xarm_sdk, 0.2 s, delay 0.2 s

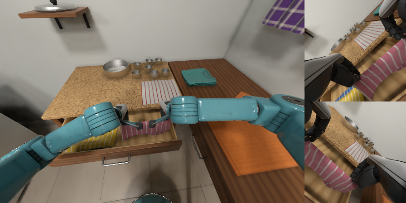R 474 -55 841, 1 0 -100, 99 12 1, 0, tips 12 47 121, 20 54 125, 3 55 125. L 451 119 841, 2 0 -100, -99 -12 -2, 0, tips 15 -44 122, 20 -54 125, 3 -51 123. Base. Head 0 47. Camera 194 0 1255, 68 0 -73, 0 -100 0
right.set_servo_cartesian([473.5, -54.8, 841.2, 179.2, 0.0, 97.0])
right.set_gripper_position(0)
right.move_thumb(11.8, 47.1, 121.0)
right.move_index(19.8, 54.0, 124.9)
right.move_middle(2.5, 55.1, 124.5)
left.set_servo_cartesian([451.4, 119.5, 841.1, -178.9, 0.0, -82.8])
left.set_gripper_position(0)
left.move_thumb(15.3, -44.3, 122.2)
left.move_index(20.3, -53.9, 125.0)
left.move_middle(3.5, -51.1, 122.7)
base.move(0.0, 0.0, 0.0)
head.move(0.0, 46.9)

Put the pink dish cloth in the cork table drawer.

right.set_servo_cartesian([438.0, -59.8, 817.8, 179.4, 0.0, 96.9])
right.move_thumb(19.1, 69.3, 109.6)
right.move_index(19.8, 33.7, 114.8)
right.move_middle(4.3, 44.5, 119.3)
left.set_servo_cartesian([415.4, 114.8, 818.0, -179.1, 0.1, -82.9])
left.move_thumb(18.9, -69.6, 108.8)
left.move_index(19.7, -33.3, 114.8)
left.move_middle(4.4, -44.5, 119.7)
base.move(-0.1, 0.1, 0.0)
head.move(0.0, 47.1)
